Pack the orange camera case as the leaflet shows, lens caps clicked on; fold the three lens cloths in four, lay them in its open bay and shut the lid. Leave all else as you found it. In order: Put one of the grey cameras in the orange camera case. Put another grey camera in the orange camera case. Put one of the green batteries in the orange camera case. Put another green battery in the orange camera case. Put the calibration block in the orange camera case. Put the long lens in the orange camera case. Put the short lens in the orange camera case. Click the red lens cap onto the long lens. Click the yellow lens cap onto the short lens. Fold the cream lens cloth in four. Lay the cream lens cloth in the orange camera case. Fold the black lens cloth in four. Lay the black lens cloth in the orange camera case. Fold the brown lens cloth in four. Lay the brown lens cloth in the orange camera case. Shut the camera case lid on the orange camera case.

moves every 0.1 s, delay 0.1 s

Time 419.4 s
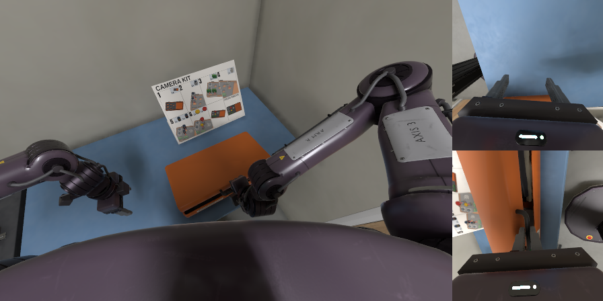C559 R507656299475586544542551425010e577554310 L412650286500600500466500594079e368552235 E497558

R504513498501500500500e503509498
R504513498e496505501
R504512498501500500500
R504512498
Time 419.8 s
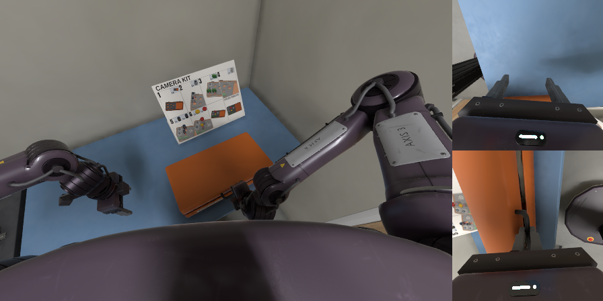C559 R508663297475586545541552425010e576557310 L412650286500600500466500594079e368552234 E497558

R503512498501500500500
R503512499
R503509499
R504507499
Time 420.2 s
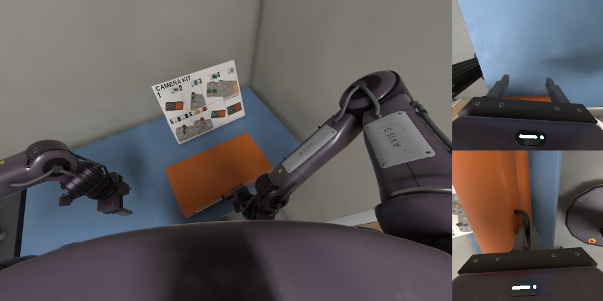C559 R508667297474585546541553426010e573558311 L412650286500600500466500594079e368552234 E497558

R504508498500500499500
hold
hold
hold
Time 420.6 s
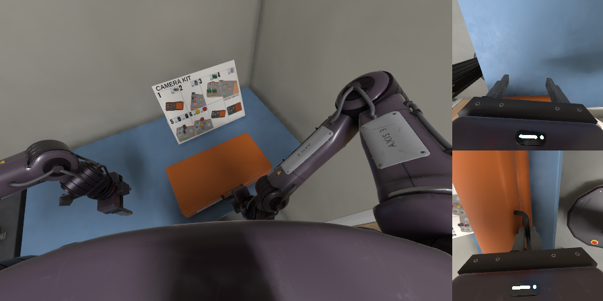C559 R508668297474584548540555427011e572558311 L412650286500600500466500594079e369552235 E497558

hold
R504505497
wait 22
R504503497498499499490
R503501498498499499510
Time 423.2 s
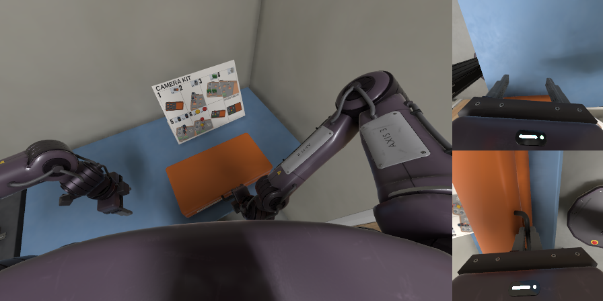C559 R508668297474584548540554426010e572558311 L413650286500600500466500594079e369552234 E497558

R503501498499500499508
hold
hold
hold
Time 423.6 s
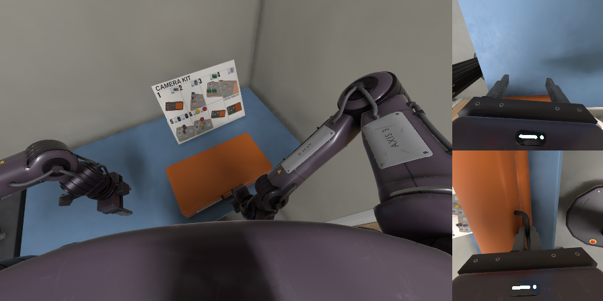C559 R508668297474585547541553426011e573559311 L412650286500600500466500594079e368552234 E497558

R502500499
hold
hold
R501500499
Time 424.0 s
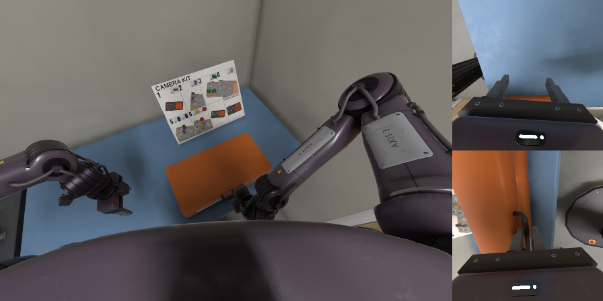C559 R509668297475585546541553426018e573559311 L412650286500600500466500594079e368552234 E497558

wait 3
L501499499
hold
R500500500
hold
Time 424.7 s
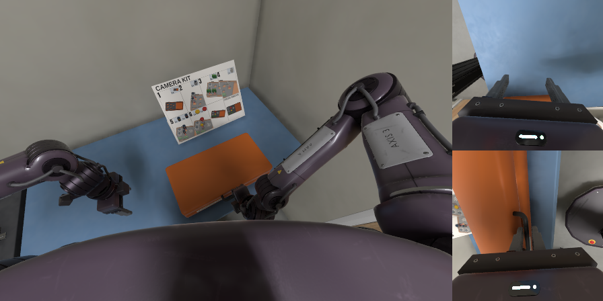C559 R509668297475585546541553426018e573559311 L412650286500600500466500594079e368552234 E497558

hold
hold
R502494498 L501499499500500500505
R503489496 L501498499500500500508
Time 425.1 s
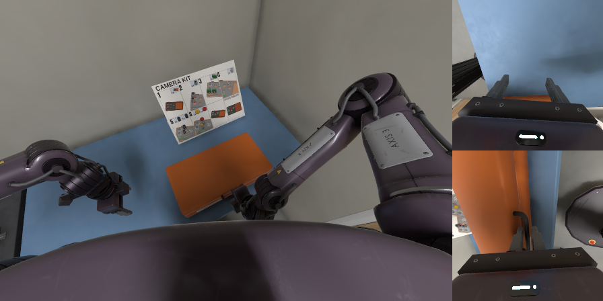C559 R509668297475585546541553426018e573559311 L412650286500600500466500594079e368552234 E497558

R504486495
R504486494500500500503 L501498499501500500512
R504487496499500500500e511496497 L501497499
R505488498497500499511e516498495 L501497499500500501503
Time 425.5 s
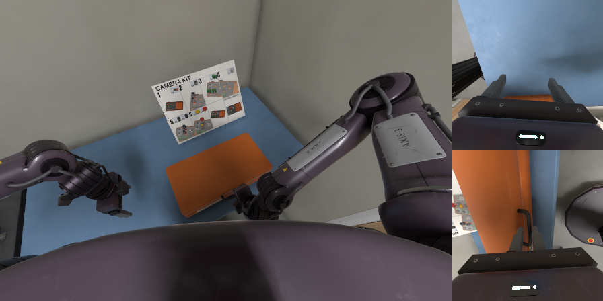C559 R510661295475585546541552425018e579557310 L412649286500600500466500594091e368552233 E497558

R508488502494501498500e529504487
R513487506492503497522e534506484 L501498499500500500504
R518485509489504496500
R522483511488505496519 L501498499
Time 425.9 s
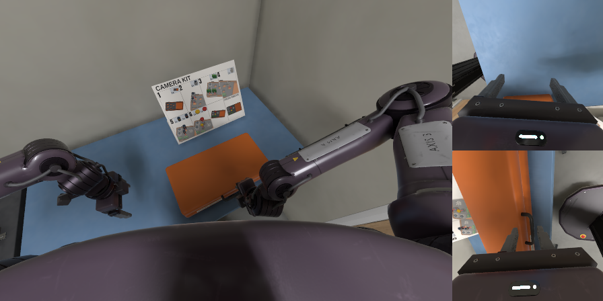C559 R514656297479590537541543419040e589559305 L412649286500600500466500594098e368552234 E497558

R526482515488506496500
R530482518488508497523 L500498499500500500505
R533482520488508497500
R535483520488508498521
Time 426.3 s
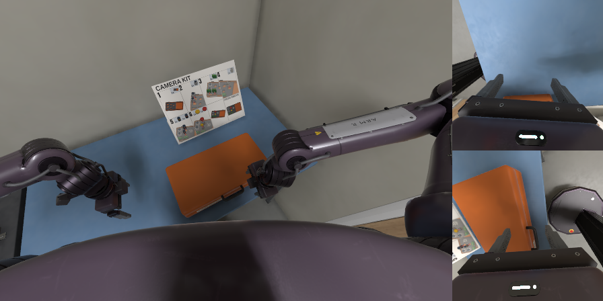C559 R528647306488597519533522408077e604548296 L412648286500600500466500594103e368552233 E497558

R534484520489508498500 L502498499
R532484519490508498514 L501498499500500500505
R527486516491507498500e508489490
R521489512492505498505 L500499499
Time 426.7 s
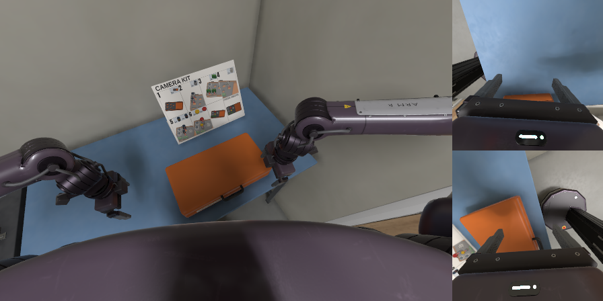C559 R541640314491600505522506403105e611543288 L412648286500600500466500594108e368552233 E497558

R515492509495504498500
R511494505497503499500
R506497502 L501498498
R502499500
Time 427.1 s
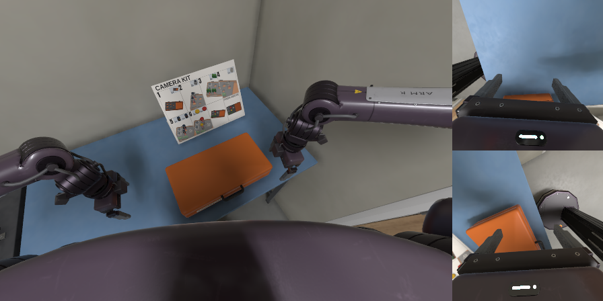C559 R546637317493600499517500402110e612541287 L412647286500600500466500594108e368552233 E497558

hold
L500500499
hold
hold
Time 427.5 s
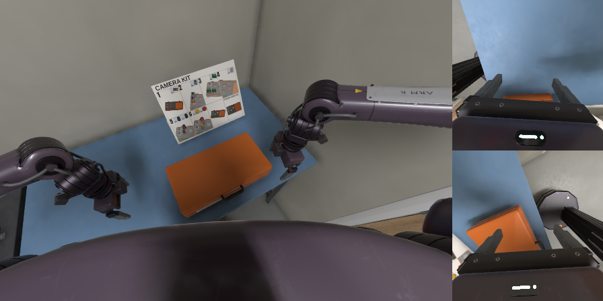C559 R546637317493600499517500402110e612541287 L412647286500600500466500594108e368552233 E497558

hold
hold
hold
hold
